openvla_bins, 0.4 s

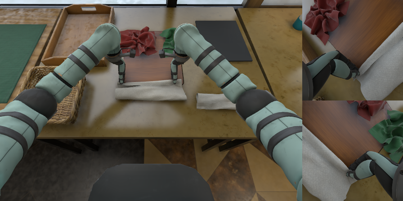R 99 -86 638, 0 91 42, 0 -42 91, 0, tips 11 32 105, 17 42 105, 3 42 105. L -126 -86 638, 0 91 41, 0 41 -91, 0, tips 13 -31 105, 17 -40 105, 4 -40 105. Base. Head 0 52. Camera 543, 0 -46 -89

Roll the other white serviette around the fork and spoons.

128 128 128 128 128 128 51 128 117 131 128 141 130 128 137 129 128 128 128 128 128 128 45 127 138 130 129 117 130 128 120 128 128 128 128 128 128
